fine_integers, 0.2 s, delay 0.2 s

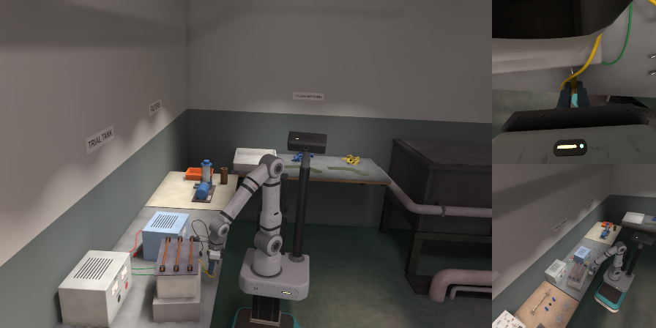R 290 -237 56, 3 -15 -99, -97 -26 1, 11. Base. Camera 1695 119 1048, -94 -14 -31, -16 99 4
29017,-23678,5622,24042,-18501,1831,1103,0,0,0

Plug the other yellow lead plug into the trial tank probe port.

29203,-24454,5642,24050,-18519,1853,0,2,0,4
